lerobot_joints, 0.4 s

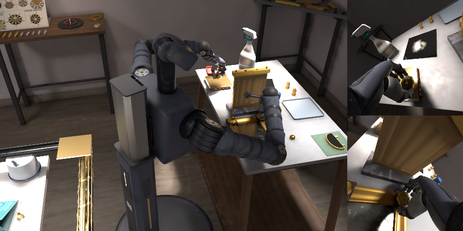R joints 58 21 -55 88 53 -72 7, 600 -19 791, 0 0 -100, 71 71 0, 49, tips 14 16 124, 21 79 126, 4 81 125, -12 74 121, -28 76 109. L joints 93 63 -96 98 67 -57 42, 607 337 851, 0 0 -100, -100 1 0, 40, tips 16 -20 124, 21 -74 125, 4 -75 125, -12 -69 122, -28 -71 109. Torso joints 556. Base. Camera -561 -975 1887, 44 67 -60, 83 -56 -2
{"right_j1.pos": 57.6, "right_j2.pos": 21.1, "right_j3.pos": -54.7, "right_j4.pos": 88.4, "right_j5.pos": 52.8, "right_j6.pos": -71.7, "right_j7.pos": 7.2, "right_grip.pos": 51, "right_thumb_x.pos": 14.1, "right_thumb_y.pos": 16.1, "right_thumb_z.pos": 124.2, "right_index_x.pos": 20.9, "right_index_y.pos": 78.8, "right_index_z.pos": 125.7, "right_middle_x.pos": 3.9, "right_middle_y.pos": 80.7, "right_middle_z.pos": 125.0, "right_ring_x.pos": -12.5, "right_ring_y.pos": 73.9, "right_ring_z.pos": 121.2, "right_little_x.pos": -28.0, "right_little_y.pos": 76.1, "right_little_z.pos": 109.3, "left_j1.pos": 93.2, "left_j2.pos": 63.2, "left_j3.pos": -96.1, "left_j4.pos": 97.7, "left_j5.pos": 67.3, "left_j6.pos": -57.0, "left_j7.pos": 41.8, "left_grip.pos": 41, "left_thumb_x.pos": 16.3, "left_thumb_y.pos": -20.1, "left_thumb_z.pos": 124.2, "left_index_x.pos": 21.3, "left_index_y.pos": -74.4, "left_index_z.pos": 125.4, "left_middle_x.pos": 4.4, "left_middle_y.pos": -74.9, "left_middle_z.pos": 124.8, "left_ring_x.pos": -12.1, "left_ring_y.pos": -68.5, "left_ring_z.pos": 121.6, "left_little_x.pos": -27.8, "left_little_y.pos": -70.6, "left_little_z.pos": 109.2, "t1.pos": 556.4, "forward.pos": 0.0, "left.pos": 0.0, "turn_left.pos": 0.0}

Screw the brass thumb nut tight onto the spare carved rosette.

{"right_j1.pos": 61.0, "right_j2.pos": 21.9, "right_j3.pos": -52.5, "right_j4.pos": 89.8, "right_j5.pos": 55.8, "right_j6.pos": -76.0, "right_j7.pos": 7.3, "right_grip.pos": 49, "right_thumb_x.pos": 15.1, "right_thumb_y.pos": 17.8, "right_thumb_z.pos": 124.2, "right_index_x.pos": 20.9, "right_index_y.pos": 76.4, "right_index_z.pos": 125.2, "right_middle_x.pos": 3.9, "right_middle_y.pos": 77.9, "right_middle_z.pos": 125.0, "right_ring_x.pos": -12.5, "right_ring_y.pos": 76.2, "right_ring_z.pos": 121.2, "right_little_x.pos": -27.5, "right_little_y.pos": 78.5, "right_little_z.pos": 109.4, "left_j1.pos": 93.2, "left_j2.pos": 63.2, "left_j3.pos": -96.1, "left_j4.pos": 97.8, "left_j5.pos": 67.3, "left_j6.pos": -57.0, "left_j7.pos": 41.8, "left_grip.pos": 26, "left_thumb_x.pos": 17.2, "left_thumb_y.pos": -35.1, "left_thumb_z.pos": 121.2, "left_index_x.pos": 20.8, "left_index_y.pos": -64.8, "left_index_z.pos": 123.6, "left_middle_x.pos": 4.6, "left_middle_y.pos": -70.8, "left_middle_z.pos": 123.8, "left_ring_x.pos": -12.2, "left_ring_y.pos": -69.4, "left_ring_z.pos": 121.6, "left_little_x.pos": -27.7, "left_little_y.pos": -71.1, "left_little_z.pos": 109.1, "t1.pos": 556.4, "forward.pos": 0.0, "left.pos": 0.0, "turn_left.pos": 0.0}
